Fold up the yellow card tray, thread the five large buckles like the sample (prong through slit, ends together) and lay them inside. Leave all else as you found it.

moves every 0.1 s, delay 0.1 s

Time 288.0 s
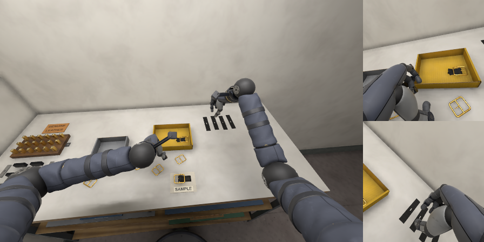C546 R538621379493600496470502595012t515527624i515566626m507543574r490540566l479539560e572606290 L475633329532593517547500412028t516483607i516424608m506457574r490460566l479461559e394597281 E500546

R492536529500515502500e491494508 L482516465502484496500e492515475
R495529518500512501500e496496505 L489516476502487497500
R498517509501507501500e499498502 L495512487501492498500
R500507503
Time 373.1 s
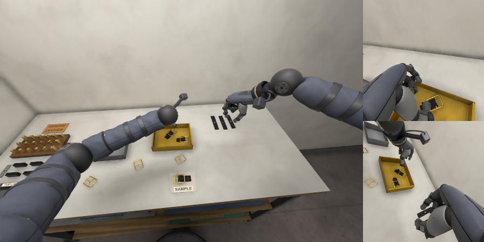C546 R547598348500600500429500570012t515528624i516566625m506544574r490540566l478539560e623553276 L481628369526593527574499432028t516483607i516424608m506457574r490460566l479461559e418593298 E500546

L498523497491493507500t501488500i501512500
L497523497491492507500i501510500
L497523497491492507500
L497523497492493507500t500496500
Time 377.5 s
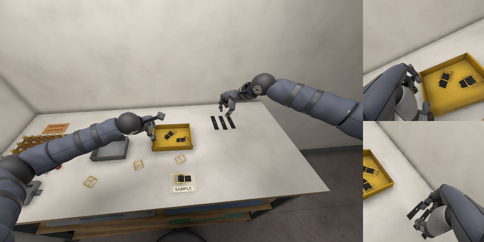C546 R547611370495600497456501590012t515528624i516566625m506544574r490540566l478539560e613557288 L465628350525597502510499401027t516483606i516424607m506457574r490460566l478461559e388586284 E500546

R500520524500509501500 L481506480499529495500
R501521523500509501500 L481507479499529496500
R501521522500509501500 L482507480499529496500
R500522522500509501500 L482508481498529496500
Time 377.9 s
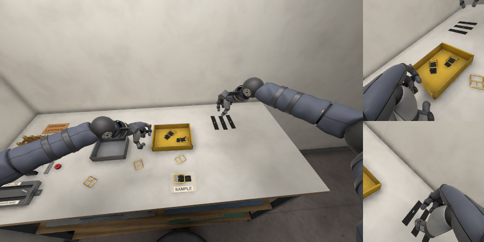C546 R547620380493600496469502595012t515528624i516566625m506544574r490540566l478539560e606562294 L457631340529595489467499406027t516483606i516424607m506457574r490460566l478461559e375579271 E500546

R500522522500509501500 L482509482497529496500
R501523521500510502500 L484510483497529496500
R501523519500510502500e483508509 L486510483497529496500
R501520514500508501500 L488511484497530497500
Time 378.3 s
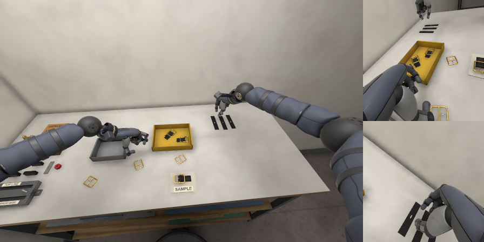C546 R547630389490599496483502598012t515528624i516566625m506544574r490540566l478539560e598567299 L450635332526593473431499428027t516483606i516424607m506457574r490460566l478461559e371576267 E500546

R500514509501506500500 L489511486497529497500
R500508503 L493510490497524498500
R500502500500501500500 L497508495498517499500
L500505498499509499500
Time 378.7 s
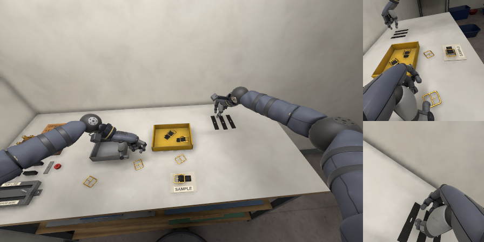C546 R547635392489599497490502599012t515528624i516566625m506544574r490540566l478539560e593569301 L446639326517590461409500459027t516483606i516424607m506457574r490460566l478461559e374580270 E500546

R500500500 L500502499
hold
hold
R500515500 L500515500500496501500
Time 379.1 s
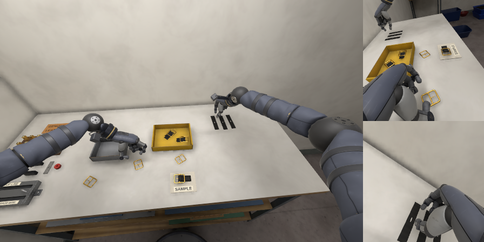C546 R547635393489599497490502599012t515528624i516566625m506544574r490540566l478539560e593569301 L445640326516590460407500464027t516483606i516424607m506457574r490460566l478461559e376581272 E500546

R500529500 L501528500500492501500
R500532499 L501530500500494500500e502508497
R500524500 L500524501
R500518500 L500517500501499500500
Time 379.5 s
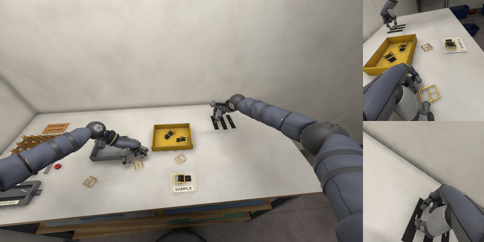C546 R547646392489599497490502599012t515528624i516566625m506544574r490540566l478539560e591574301 L445650326519590461410500457027t516483606i516424607m506457574r490460566l478461559e377584271 E500546

R500513500 L501512499
R500509500 L500507500
R500508499 L500505500
R500508499
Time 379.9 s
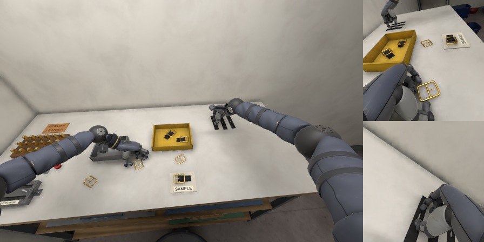C546 R547650393489599498490501599011t515528624i516565625m506544574r490540566l478539560e588577302 L446654326519590462410500456027t517482606i516424607m506457574r490460566l478461559e378586272 E500546

R500508499499500500500i499502501
hold
Rt500500501
Rt500503501i500498501 Lt500496500i501504500
Rt500510500i500496500 Lt500495500i501505500
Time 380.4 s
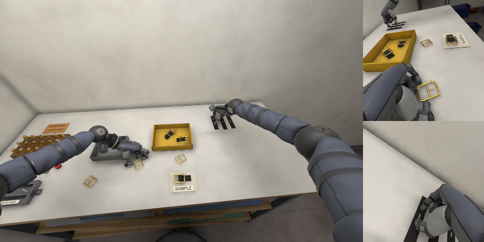C546 R547650394488599499490500600011t515528624i515564625m506544574r490540566l478539560e588577302 L446654327519591462410500456027t517482606i516424607m506457574r490460566l478461559e378587272 E500546

Rt500506500i501495500
Rt500506500i501493500 Li500505500
Rt500503499i501495499
Rt500508497i501490497m500500498r500501498l501500498 Lt499497500i500504500
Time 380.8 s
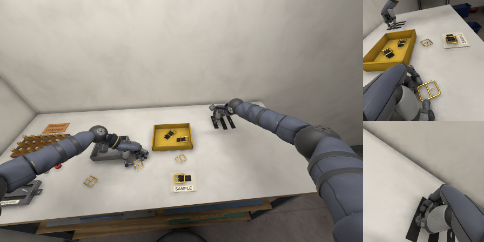C546 R547650394488599499490500600003t515535625i515561626m506544574r490540566l478539560e588577302 L446654327519591462410500456021t518480606i517430607m506457574r490460566l478461559e378586272 E500546

Rt501512496i502486495m500500497r500500497 Lt499500500i500501500
Rm500500497r500500497l501500497 Lt499497499i501503499m500500498r500500498l501500499
Rm500500497r500500497 Lt499495499i501505498m500500497r500500497l501500497
Rm500500497r500500497l501500497 Lm500500497r500500497
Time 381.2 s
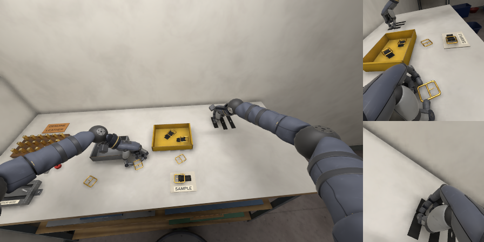C546 R547650394488599498490501600000t515540623i516554624m506544571r490540563l479539557e588577302 L446654327519591462410500456021t518480606i517430607m506457573r490460565l479461559e378586272 E500546

Rm500500497r500500497 Lt499494499i501507498m500500497r500500497l501500497
Rm500500497r500500497l500500498 Lm500500497r500500497
Rm500500497r500501497l500500498 Lm500500497r500500497l500500498
Rm500500497l500501498
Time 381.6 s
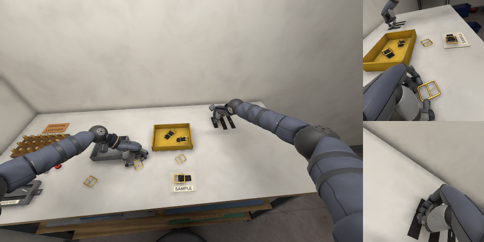C546 R547650394489599498490501600000t515540623i516555624m506544568r490540560l479539554e588577302 L445654327519591462410500456021t518479607i517430607m507457569r490460561l479461555e378586272 E500546

Rm500500497r500501498l500501498 Lm500500497r500499497l500500498
Rm500500497
R501505498m500501498r500501498l500501499 Lm500500497r500499498l500499498
R501502498i501493498m500501498l500501499
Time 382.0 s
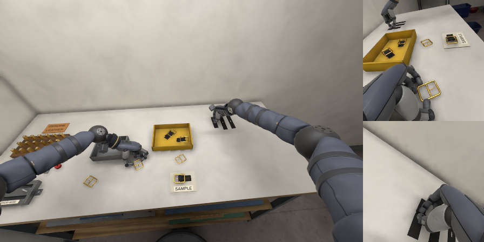C546 R547650394489599498490501600000t515540623i516555624m507544564r490541557l479540552e588577302 L445654327519591462410500456021t518479607i517430607m507457566r490459558l479460553e378586272 E500546

R501500499r499501499l500501499 L501502500t498494498m500499498r499499499l500499499
R501497500r499502499l500501499 L501499500
R500493500 L501496500
R500489500 L500492500t499496498i501506498m500499499r500499499l500499499
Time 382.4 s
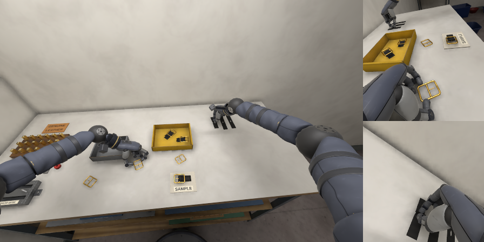C546 R547649392489599497490502599000t515540623i516554624m507545563r490543556l478542551e589577301 L446654326519590462410500456021t517479607i517430608m507456563r490459557l478459552e378586271 E500546

R500485500 L499486499t500498499i501504499m500499500
R500482500e505488501 L500482499i500504499m500500502r500499501l501500501
R500480499 L500479500m500501503r500500502l501501502
R500482499 L500480500m500501503r500500503
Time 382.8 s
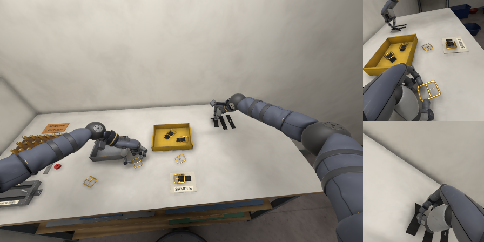C546 R547643393489599497490502599000t515540623i516554624m507545563r490543556l478542551e591573301 L446648326519590462410500456021t517479607i517430608m507455564r490458557l478459552e376584271 E500546

R500489500 L500487500
hold
hold
hold
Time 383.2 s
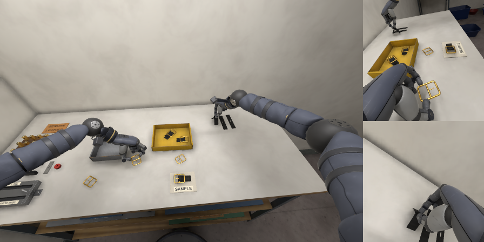C546 R547639392489599497490502599000t515540623i516554624m507545563r490543556l478542551e592571301 L445643326519590462410500456021t517479607i517430608m506456566r490458559l479459553e375582270 E500546

hold
hold
hold
hold
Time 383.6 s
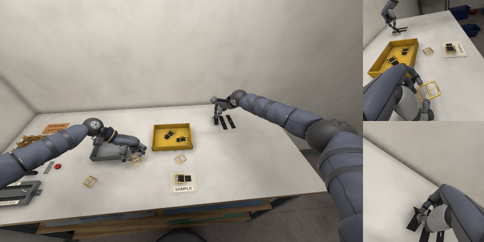C546 R547639392489599497490502599000t515540623i516554624m507545563r490543556l478542551e592571301 L446643326519590462410500456021t517479607i517430608m506456566r490458559l479459553e375582270 E500546

R500500500
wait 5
R499487498502496500500 L502489502499497500500
R497473496503492500500 L505476505499493500500
R493457491505487500500 L510464510500488500500
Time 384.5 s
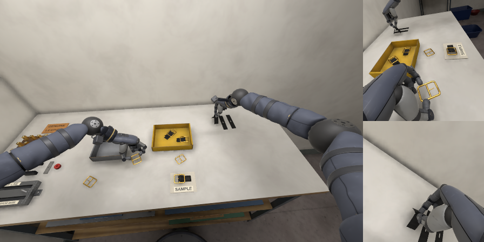C546 R547635392489599498486500599000t515540623i516554624m507545563r490543556l478542551e594570300 L446640327520590461412500453021t517479607i517430608m506456566r490458559l479459553e375581270 E500546

R489448485506482500500e521478491 L515457514500485500500e496482505
R485444482507480500500 L520455518499485500500
R483446480507480501500 L522456520499485500500
R481447479506480502500 L524457522499485500500
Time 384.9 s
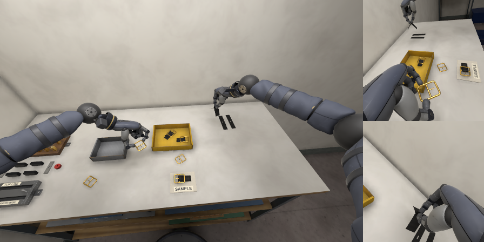C546 R541613386489599505461491592000t516540623i516554624m507545563r490543556l478542551e602562297 L454622334528590466423499436021t517479607i517430608m506456566r490458559l479459553e373575272 E500546

R479447478506479503500 L525457522499484499500
R478448477506479503500e507486496 L526459522499484499500
R477449477506479504500e505487497 L527460522500485500500e513485522
R475449477506478505500e501490499 L528460522500485500500e515483523
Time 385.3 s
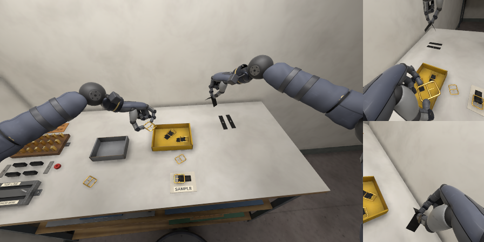C546 R532590377483598511436480574000t516540623i516554624m507545563r490543556l478542551e607555294 L465604344535589472440499420021t517479607i517430608m506456566r490458559l479459553e377569279 E500546

R474451477506477505500 L528461522499484499500e518482524
R473453477506477506500 L530463521499483499500
R470454478506477506500 L531463521499483500500
R466457478505475507500 L534464520500483500500
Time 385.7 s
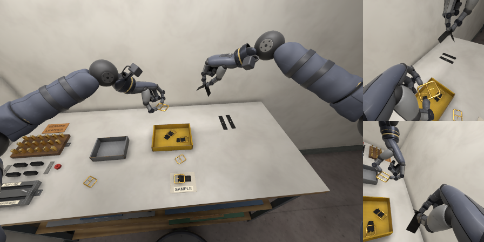C546 R520569367471595513417468546000t516540623i516554624m507545563r490543556l478542551e606552294 L478587353541589481461498408021t517479607i517430608m506456566r490458559l479459553e385562290 E500546

R464462481504475508500 L535468518500483499500
R467477487503479507500 L532477512500486499500
R473490494502485505500 L525487506500489499500
R484497498501492503500 L514494501500493500500
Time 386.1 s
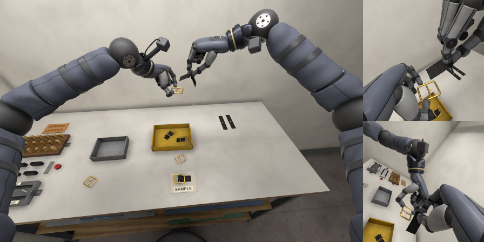C546 R505556359458591507410458515000t516540623i516554624m507545563r490543556l478542551e597553301 L492575360545589490482498402021t517479607i517430608m506456566r490458559l479459553e397555300 E500546

hold
L500500499500500500500
hold
hold
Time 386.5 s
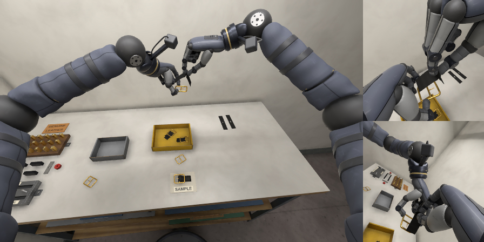C546 R502555359457590505411456511000t516540623i516554624m507545563r490543556l478542551e593554303 L494574361546589492486498401021t517479607i517430608m506456566r490458559l479459553e400554303 E500546

hold
R500501501
hold
hold
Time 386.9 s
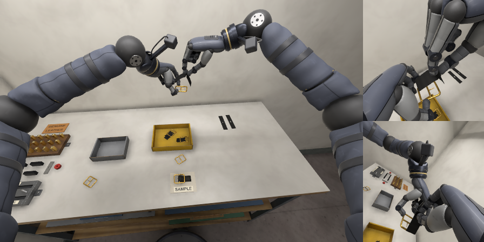C546 R502555359457590505411456511000t516540623i516554624m507545563r490543556l478542551e593554303 L494575361546589492486498401021t517479607i517430608m506456566r490458559l479459553e400554302 E500546

hold
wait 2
R496502501496499500500
R491503503492498500500e487496507
R489503504490498500500 Le498497499
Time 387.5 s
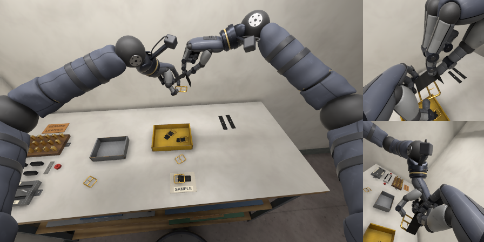C546 R501556360456590501411457512000t516540623i516554624m507545563r490543556l478542551e592554304 L494574361546589492486498401021t517479607i517430608m506456566r490458559l479459553e400554303 E500546

R489503503491499500500
R493504501494499500500
R497505500498500500500
R500506500
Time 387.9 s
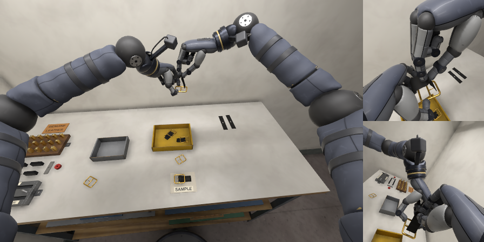C546 R498558360457590490410458515000t516540623i516554624m507545563r490543556l478542551e587553307 L494575360546589491486498401021t517479607i517430608m506456566r490458559l479459553e400553302 E500546

R501507500
R501508499
R502508499
R504506499
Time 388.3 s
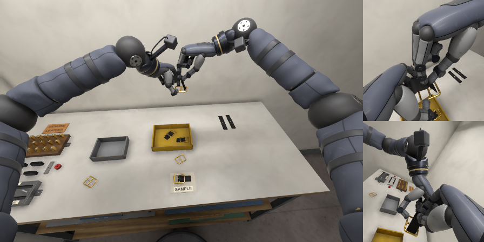C546 R498561360457590491410458515000t516540623i516554624m507545563r490543556l478542551e587555306 L494575361546589491486498401021t517479607i517430608m506456566r490458559l479459553e400553302 E500546

R506504499
R513505498501502500500
R518506497502504500500
R513504498
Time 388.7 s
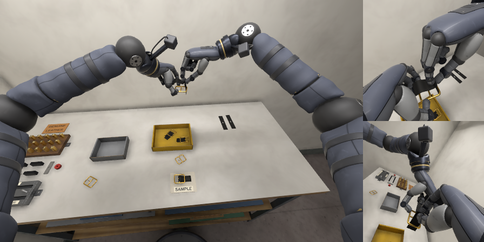C546 R502563360456590493411458516000t516540623i516554624m507545563r490543556l478542551e590556305 L494575360546588491486498401021t517479607i517430608m506456566r490458559l479459553e400553302 E500546

R505501499
hold
hold
hold
